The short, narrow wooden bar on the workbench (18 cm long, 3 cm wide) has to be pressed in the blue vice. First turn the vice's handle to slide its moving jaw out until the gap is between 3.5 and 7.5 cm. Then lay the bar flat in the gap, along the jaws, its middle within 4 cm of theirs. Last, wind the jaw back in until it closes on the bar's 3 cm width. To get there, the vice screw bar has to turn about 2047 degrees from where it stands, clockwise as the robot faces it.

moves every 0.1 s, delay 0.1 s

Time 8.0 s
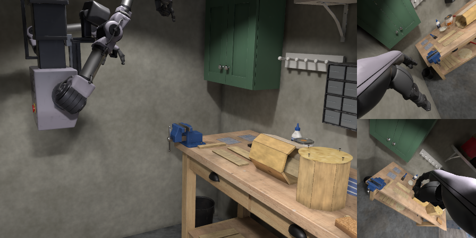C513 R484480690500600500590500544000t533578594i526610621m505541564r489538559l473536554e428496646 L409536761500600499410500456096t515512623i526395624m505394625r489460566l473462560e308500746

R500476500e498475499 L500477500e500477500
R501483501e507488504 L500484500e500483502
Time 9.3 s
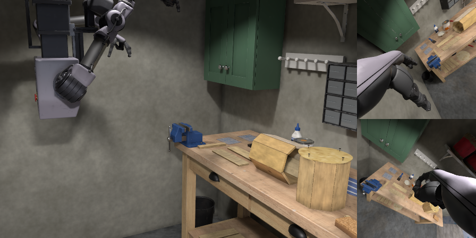C513 R491470686500600500593500537000t533578594i526610621m505541564r489538559l473536554e431486647 L422526763500600499407500463096t515512623i526395624m505394625r489460566l473462560e316490753

B539517431
B540518428
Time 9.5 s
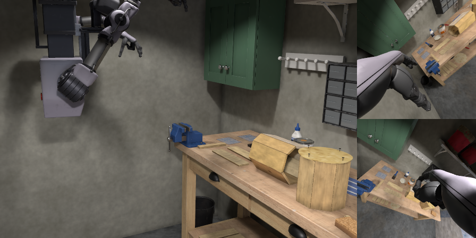C513 R500470680500600500596500528000t533578594i526610621m505541564r489538559l473536554e436486647 L438526763500600499404500471096t515512623i526395624m505394625r489460566l473462560e331490762

B541518427
B538517433
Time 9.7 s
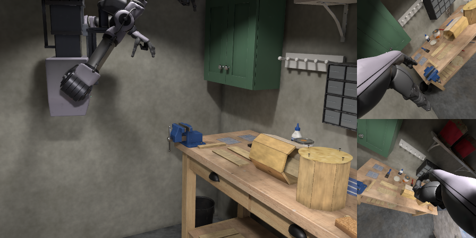C513 R509470673500600500598500518000t533578594i526610621m505541564r489538559l473536554e442486646 L457526762500600500402499482096t515512623i526395624m505394625r489460566l473462560e350490772

B534516439
B527513452
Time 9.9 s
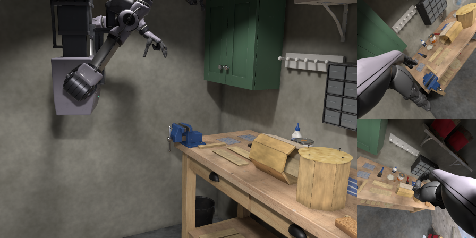C513 R517470665500600500600500508000t533578594i526610621m505541564r489538559l473536554e447486645 L474526759499600500400499492096t515512623i526395624m505394625r489460566l473462560e369490780

B519509466
R499500500 B510504481
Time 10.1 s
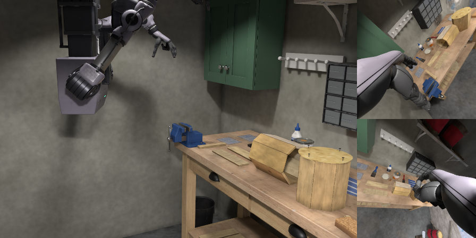C513 R522470659500600500600500501000t533578594i526610621m505541564r489538559l473536554e451486644 L485526756499600500400499499096t515512623i526395624m505394625r489460566l473462560e384490785

hold
hold
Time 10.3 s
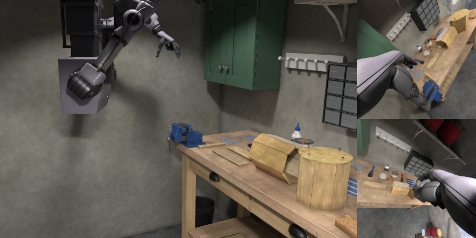C513 R523470657500600500600500499000t533578594i526610621m505541564r489538559l473536554e453486643 L488526754499600500400499501096t515512623i526395624m505394625r489460566l473462560e390490786

hold
hold
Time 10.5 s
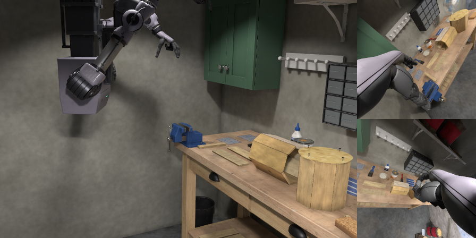C513 R523470657500600500600500499000t533578594i526610621m505541564r489538559l473536554e453486643 L488526754499600499400499501096t515512623i526395624m505394625r489460566l473462560e390490786

hold
R516506502501494498500 L511504500491489501500t500497501i500503501m500503500
R532513503503488495500 L522509501481477502500t500493501i499507501m500507500
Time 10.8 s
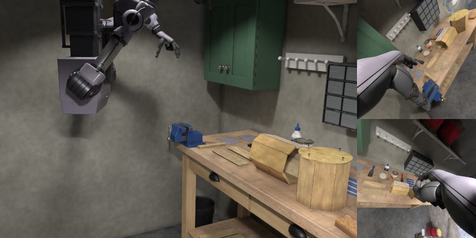C513 R523470657500600500600500499000t533578594i526610621m505541564r489538559l473536554e453486643 L488526754500600499400500501096t515512623i526395624m505394625r489460566l473462560e390490786

R541518503504486493500 L527511502476470503500t500490501i499509501m500510500
R542519504504486492500 L526510502476468503500t500490500i499510500m500511500
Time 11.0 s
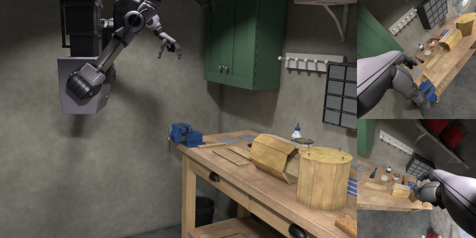C513 R529472658503600502600497508000t533578594i526610621m505541564r489538559l473536554e457489642 L492528754499599486401497485096t515509624i526398626m505397625r489460566l473462560e393490787

R543523503504486492500 L525510503473468503500t500490500i499509500m500511500
R543525502505487491500 L524510504470469503500t500490500i499510500m500511500
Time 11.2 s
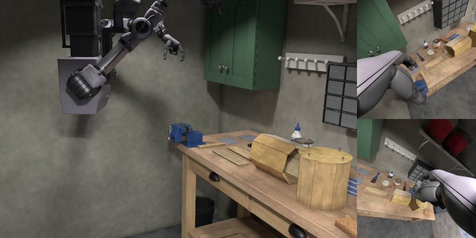C513 R538477659508600505598491518000t533578594i526610621m505541564r489538559l473536554e464495641 L498530754502595468408489463082t515502624i525405626m505404625r489460566l473462560e398490787

R544529501505488490500 L522512506468469503500t500489500i499510500m500511500
R542533500504488490500 L521514507468469504500t500489500i499510500m500511500
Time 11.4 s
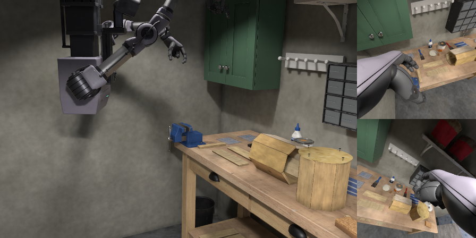C513 R548482659514599510595484527000t533578594i526610621m505541564r489538559l473536554e470502639 L503532754509586450418477447070t515496624i524411626m505411625r489460566l473462560e401493791

R541538498504489490500 L521516509467469506500t500496500i500501500m500502500
R538541497504491490500 L521518511466469508500t501483498i500507499m500508498r500500498l500500498
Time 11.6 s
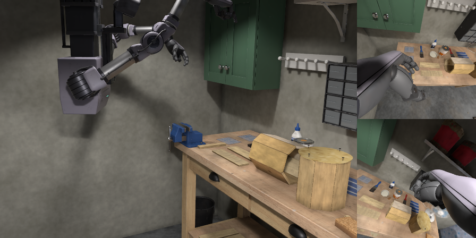C513 R557489660520597514591477535000t533578594i526610621m505541564r489538559l473536554e476510637 L508535755520572434433461437056t515489624i524418626m505418625r489460566l473462560e404499795

R534546496504492490500 L521522513466468509500t500499500i500502500m500502500r500499500l500501500
R531551494504493490500 L521527514466468511500t500499500i500504500m500503500r500500501l500500501
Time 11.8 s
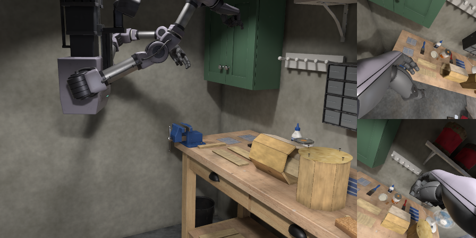C513 R565497659526595518586469540000t533578594i526610621m505541564r489538559l473536554e481520636 L513538757532556424450442436050t515485624i524419626m505420625r489460566l473462559e407505799

R526554492503494490500 L520531515465468512500t499504501r500500501l500500501
R521554492502494491500 L520533516464470511500
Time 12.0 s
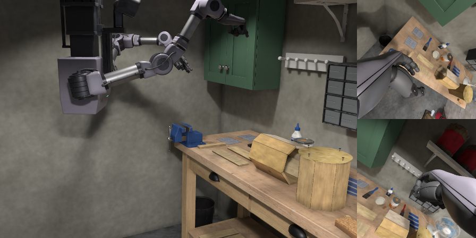C513 R572508658532592522581462544000t533578594i526610621m505541564r489538559l473536554e486533634 L518543760547539421470423444046t515483624i523422626m505422625r489460566l473463559e410512803

R517556492502495492500 L519534514463471510500
R514558491502496492500 L519533512461471509500
